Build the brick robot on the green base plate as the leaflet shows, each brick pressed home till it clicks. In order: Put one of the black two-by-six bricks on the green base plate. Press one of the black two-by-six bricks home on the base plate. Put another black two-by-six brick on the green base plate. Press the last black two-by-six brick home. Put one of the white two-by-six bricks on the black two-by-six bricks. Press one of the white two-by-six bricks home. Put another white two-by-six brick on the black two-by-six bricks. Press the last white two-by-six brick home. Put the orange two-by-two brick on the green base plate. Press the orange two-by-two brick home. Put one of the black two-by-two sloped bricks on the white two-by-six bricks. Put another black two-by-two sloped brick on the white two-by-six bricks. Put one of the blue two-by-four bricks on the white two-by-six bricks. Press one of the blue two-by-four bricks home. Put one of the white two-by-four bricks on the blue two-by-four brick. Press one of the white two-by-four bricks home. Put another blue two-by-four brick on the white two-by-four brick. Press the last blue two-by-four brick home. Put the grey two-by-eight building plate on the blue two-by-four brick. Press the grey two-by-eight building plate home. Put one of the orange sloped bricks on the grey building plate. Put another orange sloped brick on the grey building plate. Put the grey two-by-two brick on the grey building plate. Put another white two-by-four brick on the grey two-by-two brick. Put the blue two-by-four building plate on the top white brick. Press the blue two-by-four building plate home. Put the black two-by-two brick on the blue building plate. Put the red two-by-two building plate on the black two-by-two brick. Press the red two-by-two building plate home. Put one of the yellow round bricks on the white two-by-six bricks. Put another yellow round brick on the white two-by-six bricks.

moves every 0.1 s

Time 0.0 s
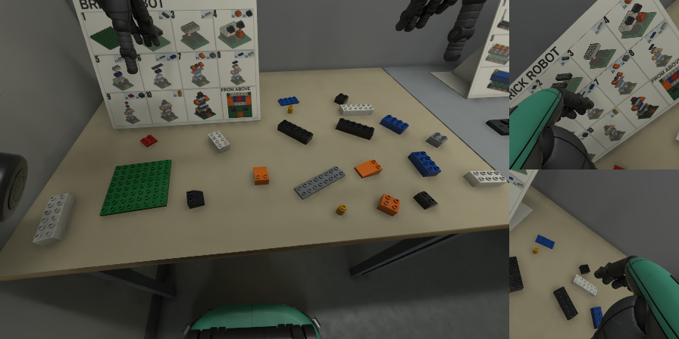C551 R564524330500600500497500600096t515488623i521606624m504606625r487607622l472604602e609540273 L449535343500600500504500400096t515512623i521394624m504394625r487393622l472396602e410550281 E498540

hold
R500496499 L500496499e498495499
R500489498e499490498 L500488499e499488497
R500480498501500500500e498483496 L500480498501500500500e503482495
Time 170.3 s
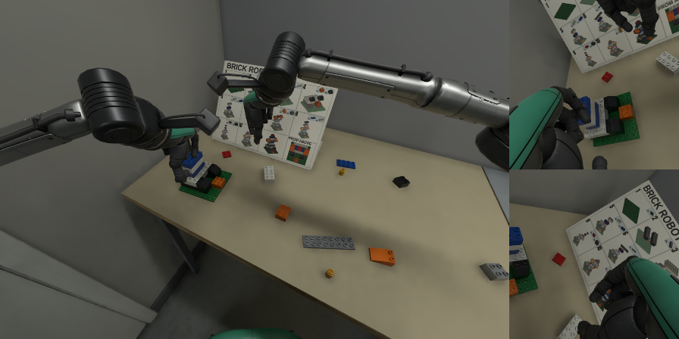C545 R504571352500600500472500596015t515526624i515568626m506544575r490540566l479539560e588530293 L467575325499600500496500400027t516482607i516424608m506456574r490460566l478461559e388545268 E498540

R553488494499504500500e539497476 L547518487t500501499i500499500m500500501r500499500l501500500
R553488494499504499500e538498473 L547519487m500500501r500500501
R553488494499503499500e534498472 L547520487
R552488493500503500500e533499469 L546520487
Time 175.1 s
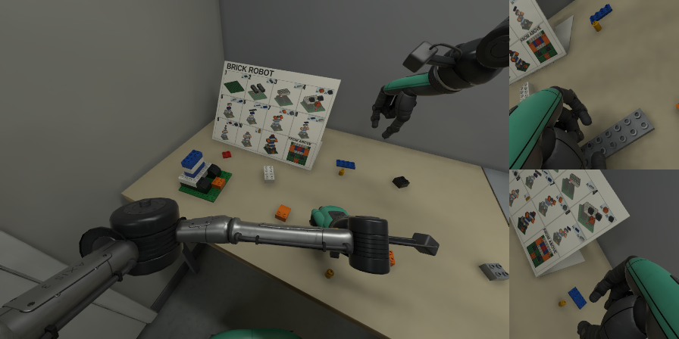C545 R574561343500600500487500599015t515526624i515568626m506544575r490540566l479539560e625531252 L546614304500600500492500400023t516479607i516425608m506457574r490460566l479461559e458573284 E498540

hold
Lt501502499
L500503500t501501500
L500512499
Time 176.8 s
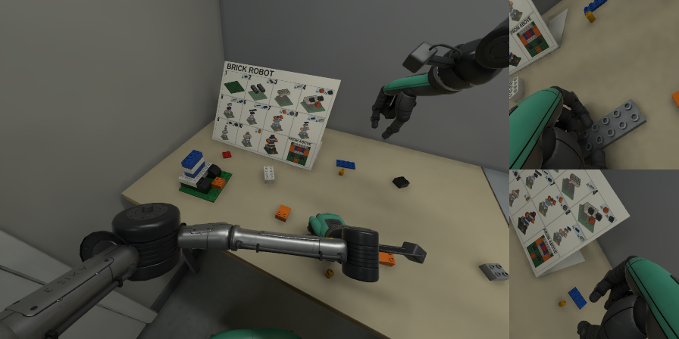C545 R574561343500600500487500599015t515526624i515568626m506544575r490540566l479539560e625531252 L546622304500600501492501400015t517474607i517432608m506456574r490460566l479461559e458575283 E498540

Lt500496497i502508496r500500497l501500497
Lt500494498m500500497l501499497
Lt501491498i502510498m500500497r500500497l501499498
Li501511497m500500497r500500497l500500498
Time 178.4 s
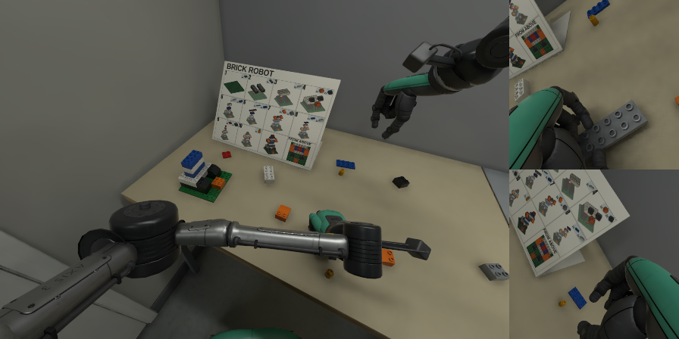C545 R574561343500600500487500599015t515526624i515568626m506544575r490540566l479539560e625531252 L545617304500600500492500400016t518475607i517433608m506455562r490458556l478459551e457574284 E498540

L481475503500503500500
L468478506500505500500e465491510
L457483508500506500500e454490508
L451485509500507500500e447491503
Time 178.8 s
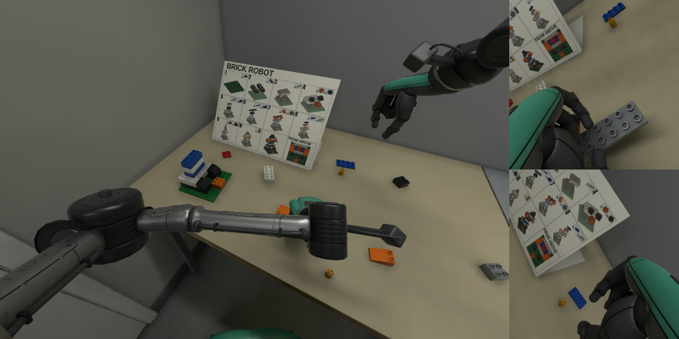C545 R574561343500600500487500599015t515526624i515568626m506544575r490540566l479539560e625531251 L530608306501600500484500401016t518475607i517433608m506455562r490458556l478459551e443570287 E498540

L449486508500507500500e444490498
L448487508500507501500
L448489509500507501500
L449490509500507500500
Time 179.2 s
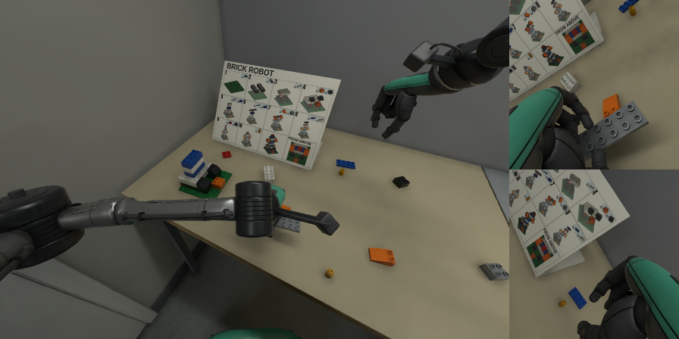C545 R574560343500600500487500599015t515526624i515568626m506544575r490540566l479539560e625531251 L507603310500600501474501404016t518475607i517433608m506455562r490458556l478459551e418566284 E498540

L449490509499507500500
L448491509499506500500e447480472
L450493508500506500500e452478469
L454495508500506500500e459481466
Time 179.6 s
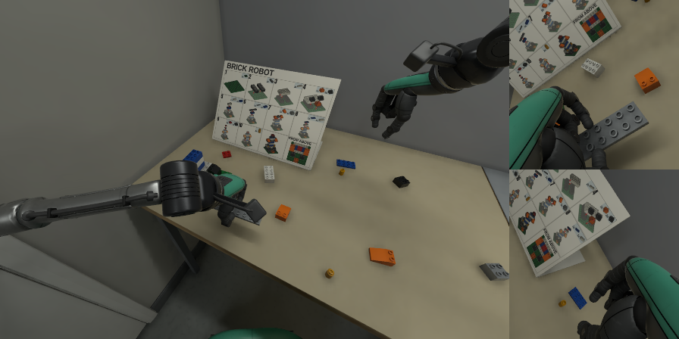C545 R574560343500600500487500599015t515526624i515568626m506544575r490540566l479539560e625531251 L485599314500600501464501407016t518475607i517433608m506455562r490458556l478459551e395558272 E498540

L462501507500505500500e469486469
L469508505500504500500
L481508503
L493503502500501500500
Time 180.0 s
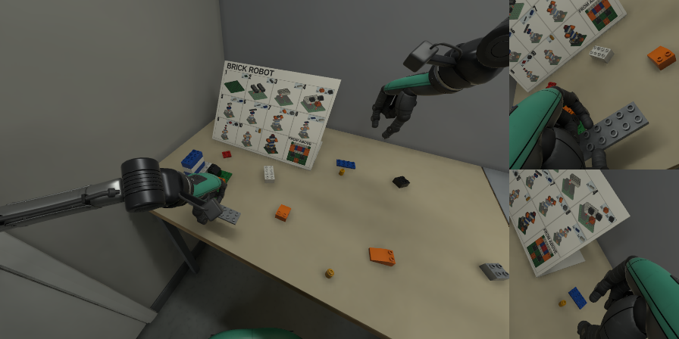C545 R574560343500600500487500599015t515526624i515568626m506544575r490540566l479539560e625531252 L474601316500600501459501409016t518475607i517433608m506455562r490458556l478459551e385553260 E498540

hold
hold
hold
hold
B500500498
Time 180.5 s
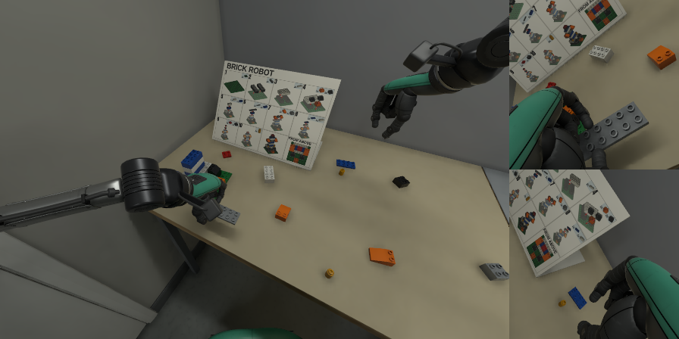C545 R574560343500600500487500599015t515526624i515568626m506544575r490540566l479539560e625531252 L474601316500600500459501409016t518475607i517433608m506455562r490458556l478459551e384553260 E498540

B500500490
Lt499491496l500499500 B500499477
B501498463
B501498451
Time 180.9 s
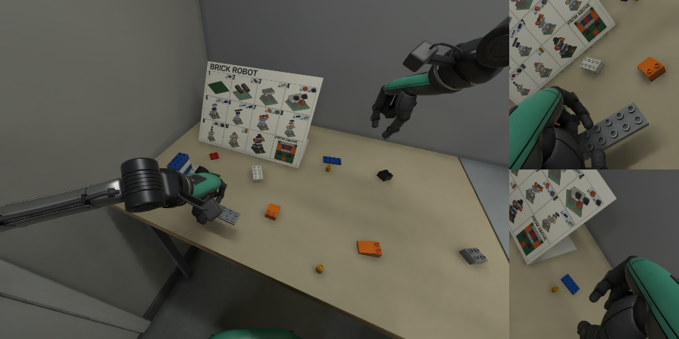C545 R574560343500600500487500599015t515526624i515568626m506544575r490540566l479539560e624531254 L474601316500600501459501409016t517475607i517433608m506455562r490457556l478458551e384553258 E498540

B501497441
B502497434
B502497429
B501497428
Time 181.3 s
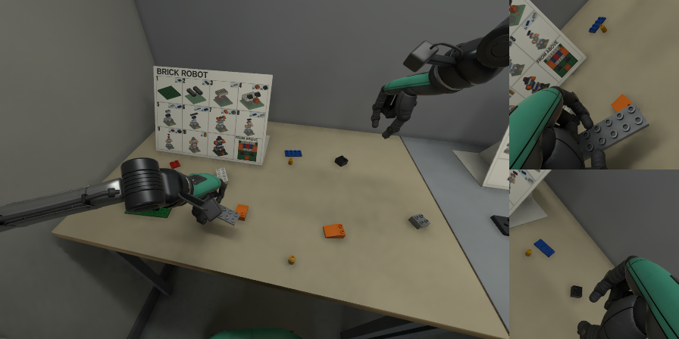C545 R574560343500600500487500599015t515526624i515568626m506544575r490540566l479539560e624531255 L474602316500600500459500409016t517475607i517433608m506455562r490457556l478458551e383553257 E498540

B501497430
B501497436
B501497444
B501498454
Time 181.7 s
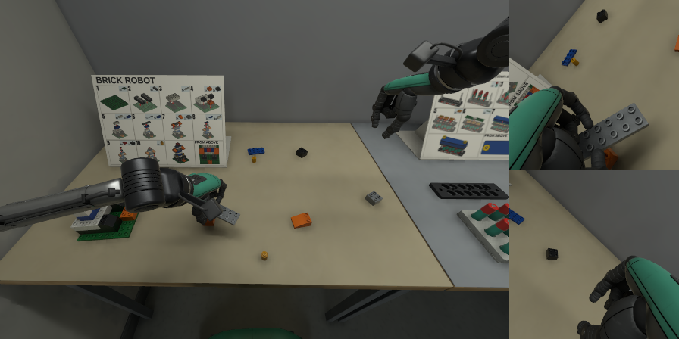C545 R574560343500600500487500599015t515526624i515568626m506544575r490540566l479539560e624531254 L474601316500600500459500409016t517475607i517433608m506455562r490457556l478458551e383553258 E498540

B501499467
B501499481
hold
hold
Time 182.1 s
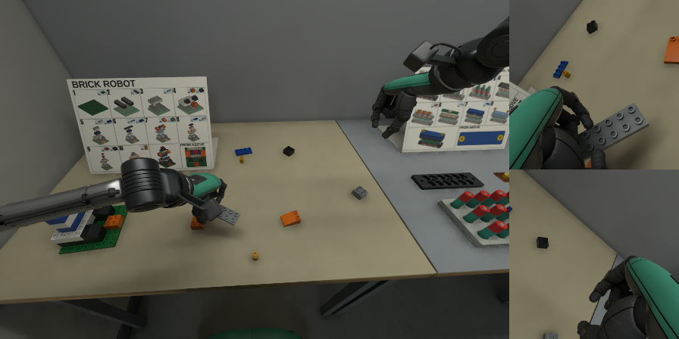C545 R574560343500600500487500599015t515526624i515568626m506544575r490540566l479539560e625531251 L474601316500600500459500409016t517475607i517433608m506455562r490457556l478458551e384553260 E498540

hold
hold
L491491496500503500500
L480483493500507500500
L469482491500511500500
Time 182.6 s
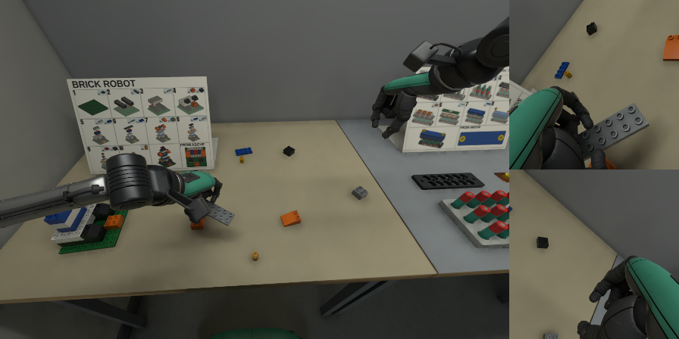C545 R574560343500600500487500599015t515526624i515568626m506544575r490540566l479539560e625531251 L470598314500600500455500411016t517475607i517433608m506455562r490457556l478458551e381550255 E498540

L460484490500514500500
L454486490500516500500
L450488492500516500500
L448488495500516499500
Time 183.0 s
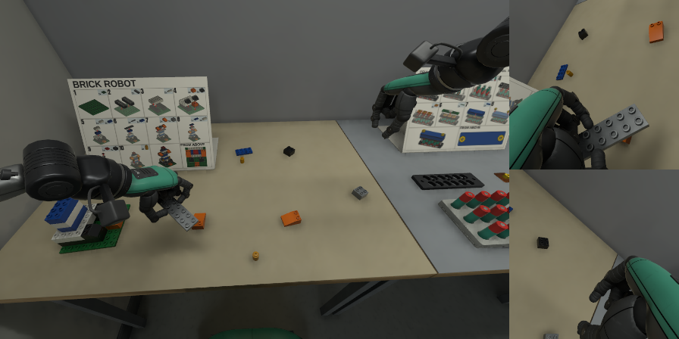C545 R574560343500600500487500599015t515526624i515568626m506544575r490540566l479539560e625531252 L451592310500600501435500424016t517475607i517433608m506455562r490457556l478458551e373538235 E498540

L447489496500516499500
L447489498500517500500
L446490499499517500500
L446491501499517500500
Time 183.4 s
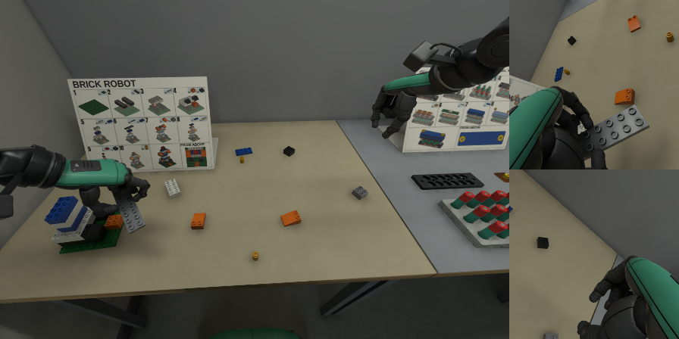C545 R574560343500600500487500599015t515526624i515568626m506544575r490540566l479539560e625531252 L428587308500600500418501442016t517475607i517433608m506455562r490457556l478458551e372531221 E498540

L446492503500517500500
L447492504500517500500
L448493505499517501500
L451496507499516501500
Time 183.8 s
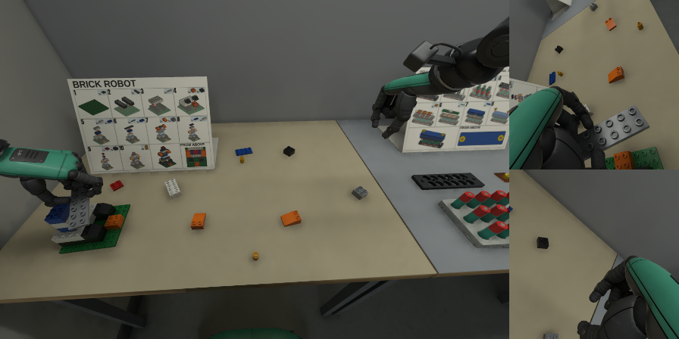C545 R574560343500600500487500599015t515526624i515568626m506544575r490540566l479539560e625531252 L405584310501600501406501465016t517475607i517433608m506455562r490457556l478458551e372532222 E498540

L455499509499515501500
L462505509499513501500
L471510508499510501500
L484508504500506501500
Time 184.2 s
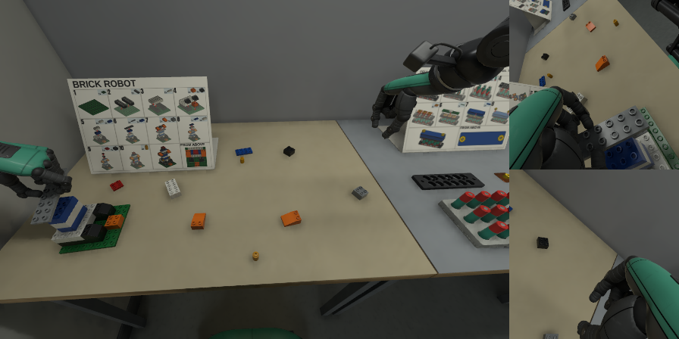C545 R574560343500600500487500599015t515526624i515568626m506544575r490540566l479539560e625531251 L388585313501600500401501483016t517475607i517433608m506455562r490457556l478458551e372536230 E498540

hold
hold
hold
hold
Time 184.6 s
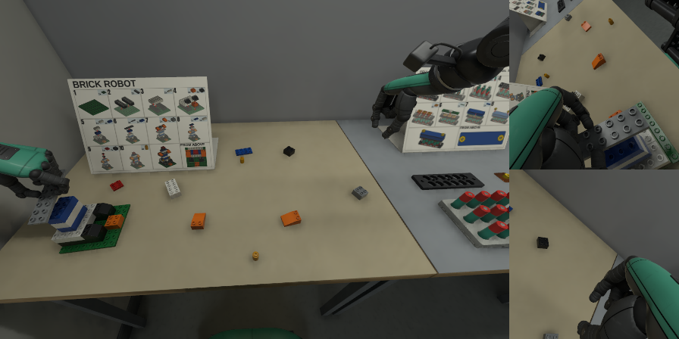C545 R574560343500600500487500599015t515526624i515568626m506544575r490540566l479539560e625531252 L387586313500600501401500485016t517475607i517433608m506455562r490457556l478458551e372536231 E498540

hold
L500500501
hold
hold
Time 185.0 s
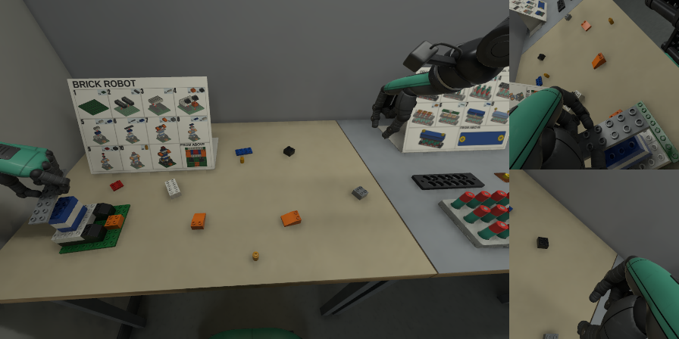C545 R574560343500600500487500599015t515526624i515568626m506544575r490540566l479539560e625531252 L387586314500600500401500485016t517475607i517433608m506455562r490457556l478458551e372536231 E498540

hold
L499504499500501499500
L497509497
L497510497500501500500
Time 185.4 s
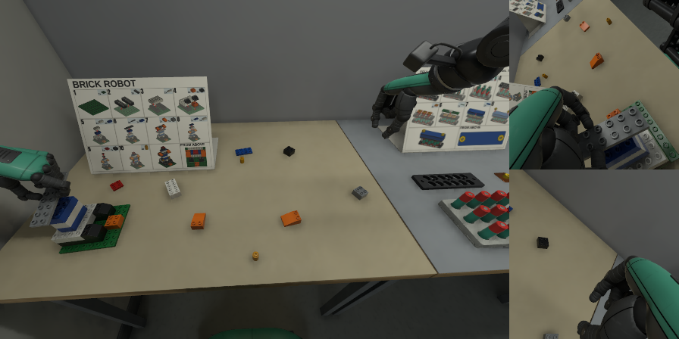C545 R574560343500600500487500599015t515526624i515568626m506544575r490540566l479539560e625531251 L386588313501600500401501486016t517475607i517433608m506455562r490457556l478458551e372536231 E498540

L497510497500501500500
L498513498
L499515500
L500511500
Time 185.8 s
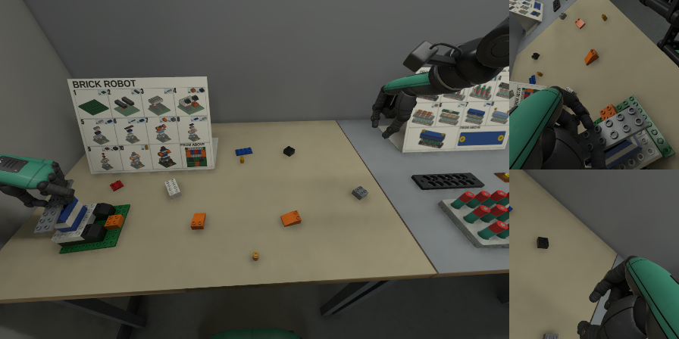C545 R574560343500600500487500599015t515526624i515568626m506544575r490540566l479539560e625531252 L386594312501600500401501487016t517475607i517433608m506455562r490457556l478458551e372537232 E498540

L500506500
hold
hold
hold
L500501500
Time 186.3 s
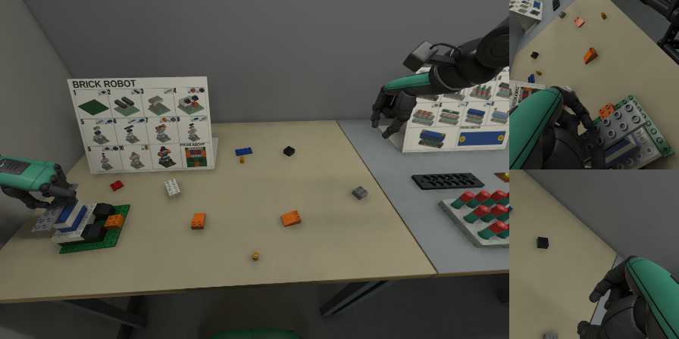C545 R574560343500600500487500599015t515526624i515568626m506544575r490540566l479539560e625531252 L386595312501600500401501487016t517475607i517433608m506455562r490457556l478458551e372537232 E498540

L500504500
L500506500
L500508500
L500500500
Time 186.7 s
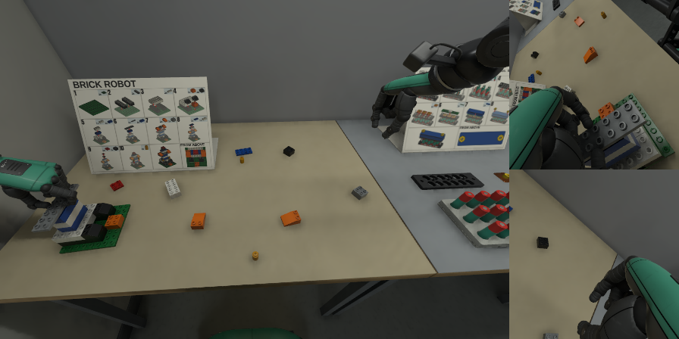C545 R574560343500600500487500599015t515526624i515568626m506544575r490540566l479539560e624531252 L385595313501600501401501487016t517475606i517433608m506455562r490457556l478458551e372537232 E498540

hold
hold
hold
hold
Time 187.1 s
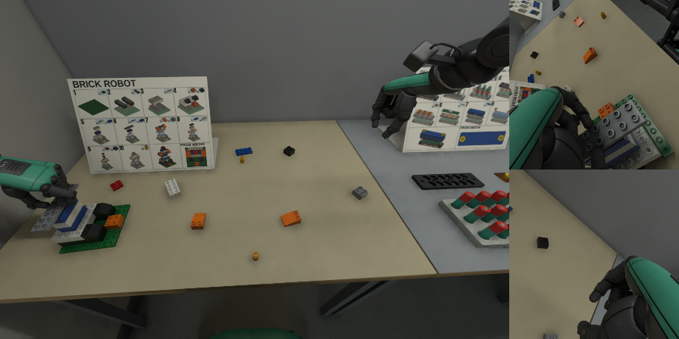C545 R574560343500600500487500599015t515526624i515568626m506544575r490540566l479539560e625531252 L386595313501600500401501487016t517475607i517433608m506455562r490457556l478458551e372537232 E498540

hold
Lt501492498i502510497
Lt502497505i500503507m500501502
Lt499510515i497484517m500501505r500501502l501501501
Lt497527517i497466515m500500507r500502506l501502503
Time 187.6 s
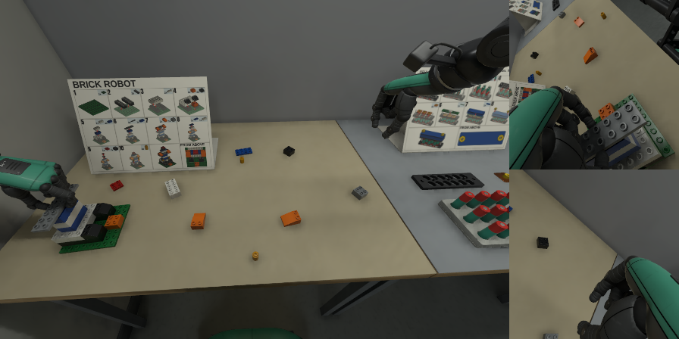C545 R574560343500600500487500599015t515526624i515568626m506544575r490540566l479539560e625531252 L386595313501600500401501487025t517480618i515424622m506456566r490458557l478458552e372537232 E498540

Lt498532511i499465507m500501509r500501505l501502505
Lt501525502i501479499m500501507r500501507l501502506
Lt500512498i501492498l500501505
Lt499506498r500501503l500501504
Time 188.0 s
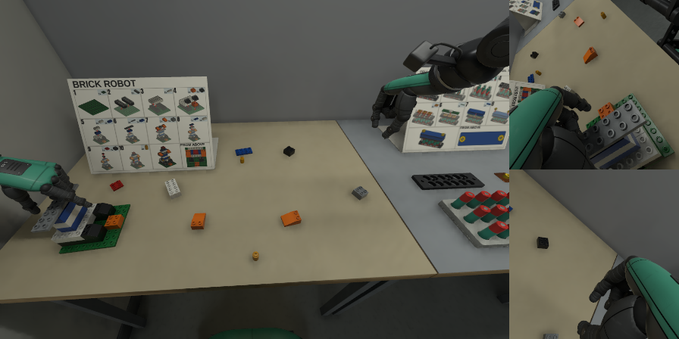C545 R574560343500600500487500599015t515526624i515568626m506544575r490540566l479539560e625531252 L386595313501600500401501487069t516510624i515395624m506457574r490460565l479461558e372537232 E498540

Lr500500502l500500502
Lr500500501
hold
hold
L501491500t500491502i500510502
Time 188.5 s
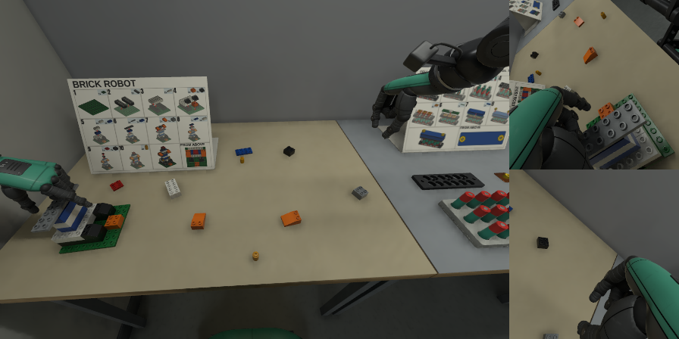C545 R574560343500600500487500599015t515526624i515568626m506544575r490540566l479539560e625531251 L386595312501600500401501487071t515512623i515395624m506457574r490460566l479461560e372537232 E498540

L501484500t500485502i500516502
L500481500t500484501i500517501
L500483500t500488500i500513500
L500489500499493500500t500490500i500512500
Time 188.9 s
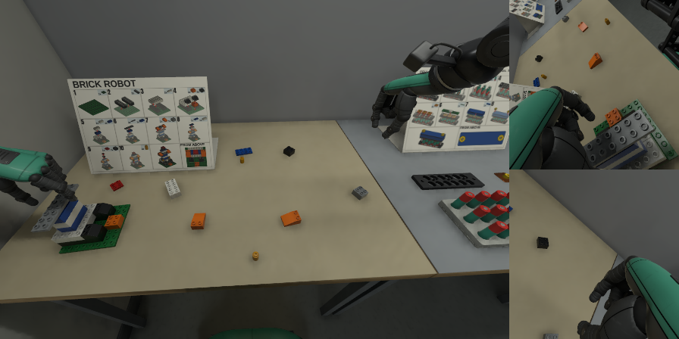C545 R574560343500600500487500599015t515526624i515568626m506544575r490540566l479539560e625531252 L386587313501600500401501485043t515494624i515415625m506457574r490460566l479461560e372536231 E498540

L500496500499486500500t500488500i500513500
L499499499500481500500t500487500i500512500
L499500499500479500500t500490500i500506500
L500500499500477500500t500491500i500505500
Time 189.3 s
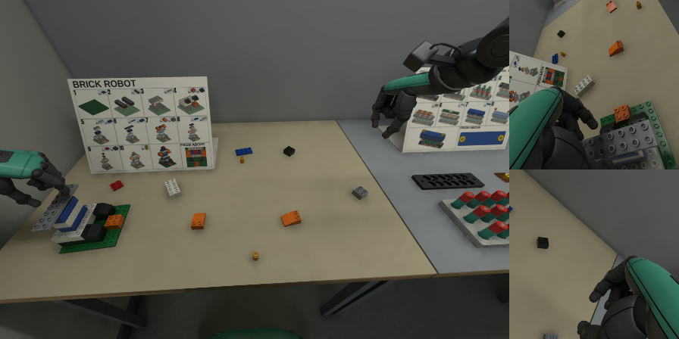C545 R574560343500600500487500599015t515526624i515568626m506544575r490540566l479539560e625531252 L386587313501600500410500457023t515481625i515427625m506457574r490460566l479461560e372533225 E498540

L500499499500476500500t500501500
L500499499500476500500t501495498i501511498m500500498r500500498l500500498
L500499499500478500500t500497500i500501500m500500501r499500500l500500499
L500499499501481500500t500493499i500504499m499500500r500500499
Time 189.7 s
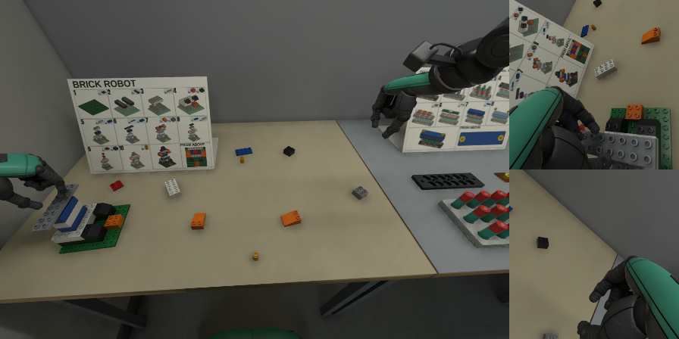C545 R574560343500600500487500599015t515526624i515568626m506544575r490540566l479539560e625531252 L386587312500600500430500429016t515476624i516433625m507457574r490460565l479461559e372528216 E498540

L500499500501484500500t500501501i499496501m500500501r500500501l500500501
L500500500500490500500t500501500
hold
hold
hold
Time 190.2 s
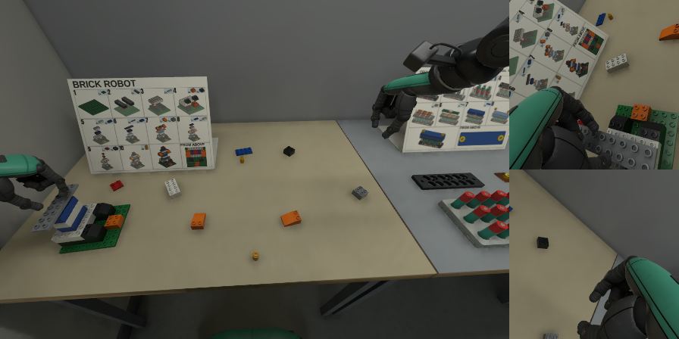C545 R574560343500600500487500599015t515526624i515568626m506544575r490540566l479539560e625531251 L386587312500600500439500421017t515476624i515431625m507457574r490460566l478461560e373526213 E498540

hold
L499499499
hold
L500500499
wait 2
Lt500498500i500503500
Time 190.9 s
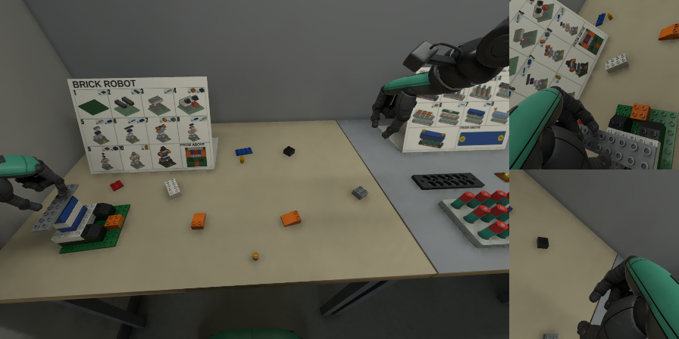C545 R574560343500600500487500599015t515526624i515568626m506544575r490540566l479539560e625531252 L385587312500600500439500421017t515476624i515431625m507457574r490460566l478461560e373526212 E498540

Lt500492500i500508500
Lt500489500i501511500
Lt500496500i500505499
Lt500501500i500502500
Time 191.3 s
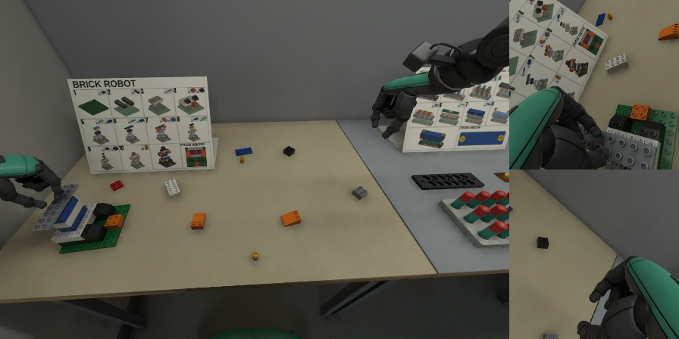C545 R574560343500600500487500599015t515526624i515568626m506544575r490540566l479539560e625531252 L385587312500600500439500421004t515468624i516440625m507457574r490460566l478461560e373526212 E498540

Lt500497500i500502500
Lt500497500
Lt500496500
Lt500496499i501506499
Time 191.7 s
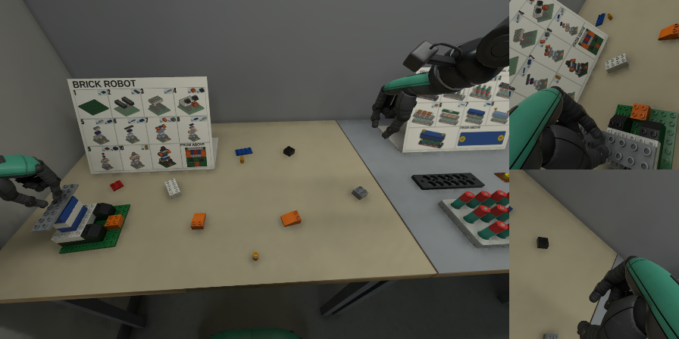C545 R574560343500600500487500599015t515526624i515568626m506544575r490540566l479539560e625531252 L385587312500600500439500421002t515466624i516442625m507457574r490460566l478461560e373526212 E498540

Lt501490497i502512496m500500497r500500497l501500498
Lt500499500i500501500m499500500r500499500l501500500
L499502500i499495501m500500501r500500501
L498504501m500500502l500500501
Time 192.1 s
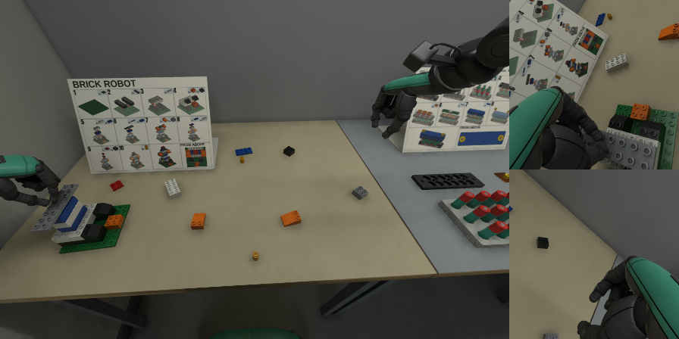C545 R574560343500600500487500599015t515526624i515568626m506544575r490540566l479539560e625531252 L385587312500600500439500421000t515463624i516446625m506457573r490459565l479461559e373526212 E498540

L499505501
L500505501
L500505500
L499508499i500498501
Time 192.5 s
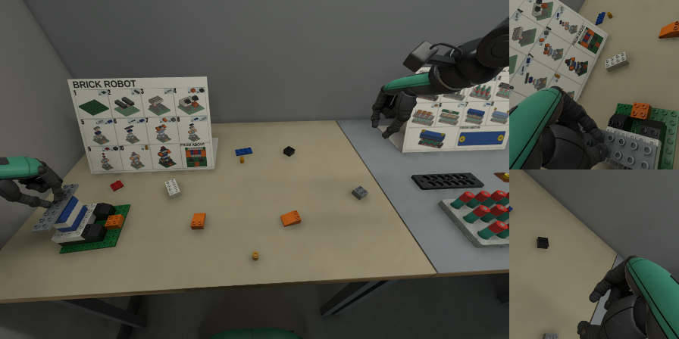C545 R574560343500600500487500599015t515526624i515568626m506544575r490540566l479539560e624531252 L385588313500600500439501421000t515464624i516443625m506457574r490460566l479461560e372526213 E498540

L499510500t500501501
L499513500
L499515499i499497501
L499515499499500500500t499501500i499496501
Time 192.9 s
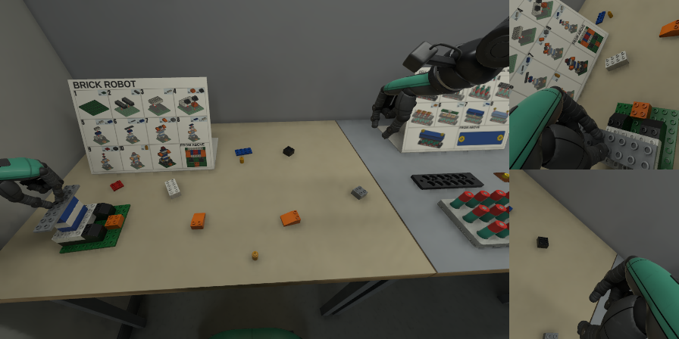C545 R574560343500600500487500599015t515526624i515568626m506544575r490540566l479539560e624531252 L385589313500600501439501421000t515464624i516443625m506457574r490460566l479461560e372526214 E498540

L500517499
L499520500i499496501
L498502502500500500500
L498502501499500500500i499495501
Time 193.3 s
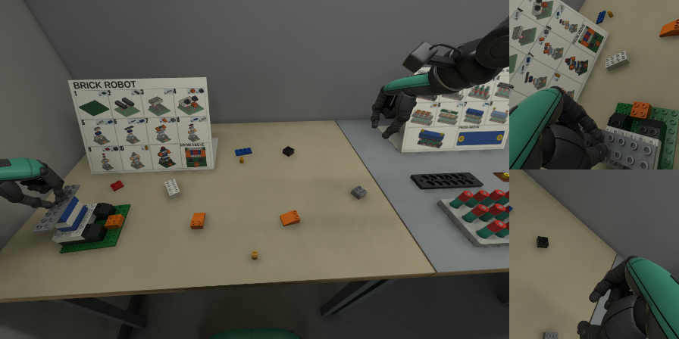C545 R574561343500600500487500599015t515526624i515568626m506544575r490540566l479539560e624531252 L384589313500600501439501421000t515464624i516443625m506457574r490460566l479461560e372526214 E498540

hold
Li499498500
hold
Li500498501
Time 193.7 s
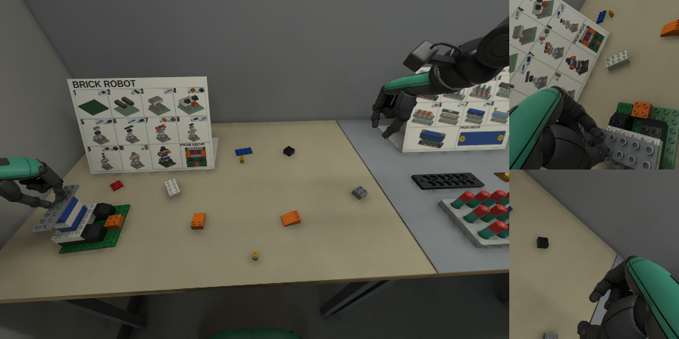C545 R574560343500600500487500599015t515526624i515568626m506544575r490540566l479539560e625531252 L385589313500600501439501421001t515464624i516441625m506456574r490460566l479461560e373526213 E498540

L500502499t500502501i499497501
L504496499499501500500t500508500i499491500
L509486499499503500500t500515500i499483500
L519483500500508500500t500518499i499482499
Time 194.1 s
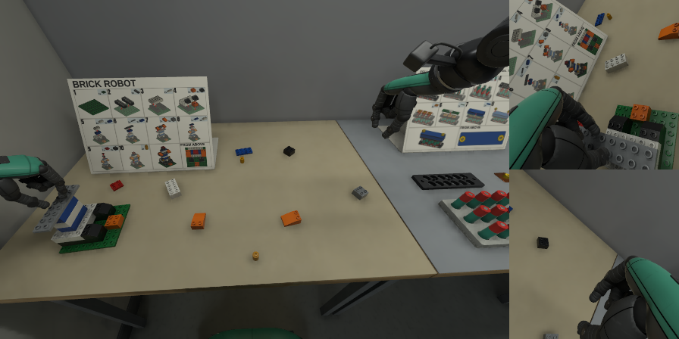C545 R574560343500600500487500599015t515526624i515568626m506544575r490540566l479539560e625531251 L387586312500600500438500422012t515471625i515433626m506456574r490460566l479461560e373526213 E498540

L531490501500515500500t500512500i500490500
L542499502500520500500t500505500
L549503503500523500500
L552505503499524500500i500501500
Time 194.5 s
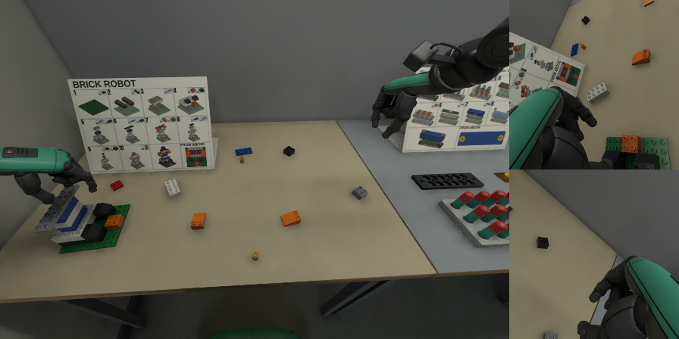C545 R574560343500600500487500599015t515526624i515568626m506544575r490540566l479539560e625531252 L404585313500600500419500442028t515483624i515423626m506457574r490460566l479461560e372530219 E498540

L554505503499524500500
L554506502500523499500
L553507502501523499500
L553507502500523500500
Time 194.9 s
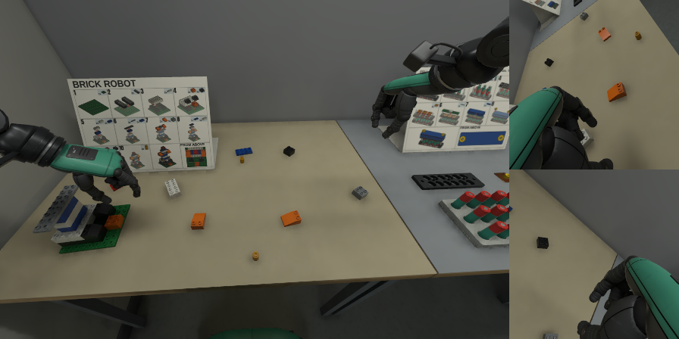C545 R574560343500600500487500599015t515526624i515568626m506544575r490540566l479539560e625531252 L427588315500600500403500475028t515483624i515423626m506457574r490460566l479461560e372538234 E498540

L553507503500524500500
L553507503500524499500e517520545
L553508502500523499500e521518545
L553508502501523500500e526518545
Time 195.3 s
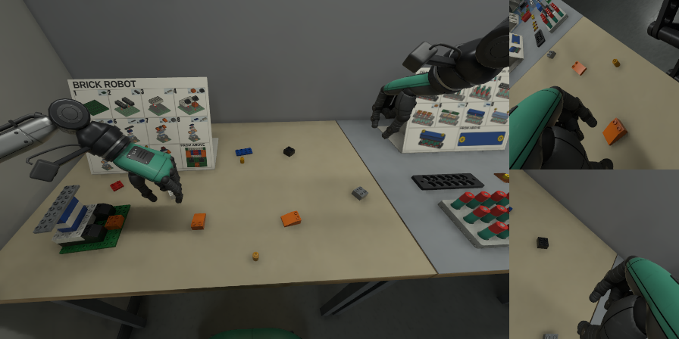C545 R574560343500600500487500599015t515526624i515568626m506544575r490540566l479539560e625531251 L451591316500600500401500511028t515483624i515423626m506457574r490460566l479461560e380548254 E498540

L553509502500524500500e531518545
L553507503500524500500e536515544
L553508502500523499500e540513541
L553509502501523499500e544510538
